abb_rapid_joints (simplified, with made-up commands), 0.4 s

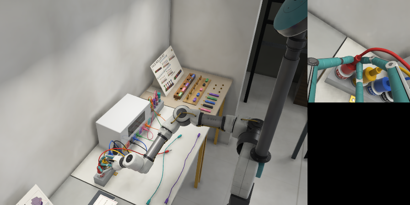R joints 90 0 -123 77 34 -63 -163, 796 123 1000, 82 -4 -57, 0 -100 7, 5, tips 0 -18 197, 6 2 201, 0 2 198. Torso joints 431. Base. Camera 20 981 2341, 35 -70 -62, -90 -44 0
MoveAbsJ [90.4,-0.4,-123.2,76.8,33.9,-63.2,-162.8], v10, fine, tool0;
g_MoveTo 5.1;
Set_thumb [0.0,-18.4,196.5];
Set_index [6.2,2.0,200.9];
Set_middle [0.4,1.9,197.9];
Set_torso [430.7];
Set_base [0.0,0.0,0.0];

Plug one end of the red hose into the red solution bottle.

MoveAbsJ [90.5,-0.2,-123.1,77.0,33.9,-63.1,-162.7], v10, fine, tool0;
g_MoveTo 19.3;
Set_thumb [0.0,-37.3,196.4];
Set_index [5.3,3.6,199.8];
Set_middle [-5.7,2.9,198.9];
Set_base [-0.1,0.0,0.0];
